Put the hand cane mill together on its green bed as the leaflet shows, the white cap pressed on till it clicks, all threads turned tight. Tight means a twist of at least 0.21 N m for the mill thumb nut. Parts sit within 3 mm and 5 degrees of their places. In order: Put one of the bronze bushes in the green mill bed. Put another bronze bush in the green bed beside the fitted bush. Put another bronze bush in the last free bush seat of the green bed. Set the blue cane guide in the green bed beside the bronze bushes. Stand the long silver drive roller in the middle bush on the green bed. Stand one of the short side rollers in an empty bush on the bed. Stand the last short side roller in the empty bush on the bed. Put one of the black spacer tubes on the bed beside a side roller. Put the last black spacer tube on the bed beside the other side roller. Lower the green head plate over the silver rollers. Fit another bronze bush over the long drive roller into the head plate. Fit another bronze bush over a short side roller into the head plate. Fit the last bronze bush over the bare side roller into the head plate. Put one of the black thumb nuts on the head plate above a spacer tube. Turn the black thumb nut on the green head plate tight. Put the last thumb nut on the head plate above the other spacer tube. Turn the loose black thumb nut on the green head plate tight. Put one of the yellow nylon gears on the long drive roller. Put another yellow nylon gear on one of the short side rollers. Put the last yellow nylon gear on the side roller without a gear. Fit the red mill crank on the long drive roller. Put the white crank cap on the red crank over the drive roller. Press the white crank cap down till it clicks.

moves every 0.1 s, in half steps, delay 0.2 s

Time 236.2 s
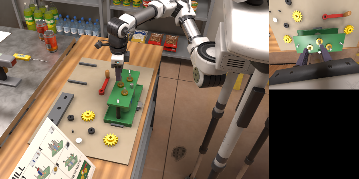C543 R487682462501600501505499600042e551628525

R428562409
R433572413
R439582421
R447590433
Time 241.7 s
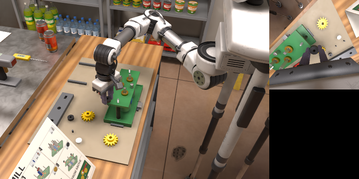C543 R479692438500600501443501418027e524643515

R517490511500430500500e518488509
R517490511502432499500e518482509
R519490511502432499500e514496509
R519492511500430500500e509518509
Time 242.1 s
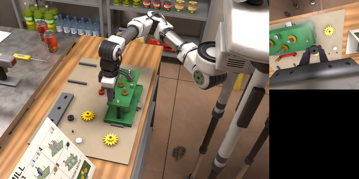C543 R482690440500600500489500401027e527645518

R517494511500430500500e517500511
R514496511500436500500e520482508
R515498508500442500500e518488509
R512506505499454498500
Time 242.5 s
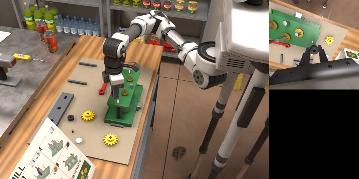C543 R486688442500600501537501407027e530645520

R507514505499468498500
R505520504500484500500
R503522501
R500516500
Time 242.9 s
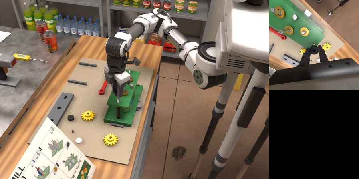C543 R488689444500600500565500424027e532645522

hold
R500500500
hold
hold
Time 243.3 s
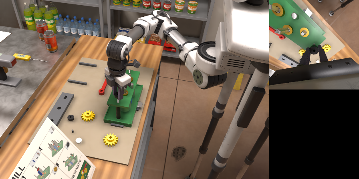C543 R489692444500600501567501426027e532647522

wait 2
R500502500
R503506501
R503510501
R500512500
R500512500
R500512500
